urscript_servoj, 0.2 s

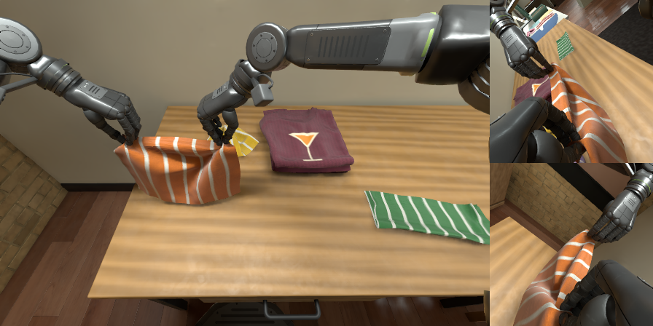R joints 117 18 -109 89 133 -47 -34, 471 62 1049, 0 1 -100, 1 100 1, 0, tips 16 34 123, 20 47 124, 3 43 124, -13 47 121, -28 50 110. L joints 92 62 -73 89 121 -87 -60, 472 286 1048, 0 0 -100, 1 100 0, 0, tips 16 -42 123, 21 -56 124, 4 -52 124, -13 -51 122, -27 -53 110. Torso joints 285. Base. Head 0 46. Camera 122 2 1374, 65 0 -76, 0 -100 0
servoj([2.0476, 0.3223, -1.8970, 1.5531, 2.3147, -0.8230, -0.5886]) # right
rq_move(255) # right
set_thumb([0.016, 0.034, 0.123]) # right
set_index([0.020, 0.047, 0.124]) # right
set_middle([0.003, 0.043, 0.124]) # right
set_ring([-0.013, 0.047, 0.121]) # right
set_little([-0.028, 0.050, 0.110]) # right
servoj([1.6012, 1.0783, -1.2764, 1.5512, 2.1189, -1.5239, -1.0528]) # left
rq_move(255) # left
set_thumb([0.016, -0.042, 0.123]) # left
set_index([0.021, -0.056, 0.124]) # left
set_middle([0.004, -0.052, 0.124]) # left
set_ring([-0.013, -0.051, 0.122]) # left
set_little([-0.027, -0.053, 0.110]) # left
set_torso([0.285])
set_base([0.000, 0.000, 0.0000])
set_head([-0.0002, 0.7994])

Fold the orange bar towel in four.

servoj([2.0698, 0.3082, -1.8681, 1.4820, 2.3539, -0.8942, -0.6165]) # right
set_thumb([0.018, 0.056, 0.114]) # right
set_index([0.019, 0.032, 0.117]) # right
set_middle([0.004, 0.040, 0.121]) # right
set_ring([-0.013, 0.046, 0.121]) # right
set_little([-0.028, 0.049, 0.110]) # right
servoj([1.6525, 1.0325, -1.2613, 1.4823, 2.1242, -1.5845, -1.0364]) # left
set_thumb([0.019, -0.063, 0.112]) # left
set_index([0.020, -0.044, 0.119]) # left
set_middle([0.004, -0.047, 0.122]) # left
set_base([0.000, 0.000, 0.0003])
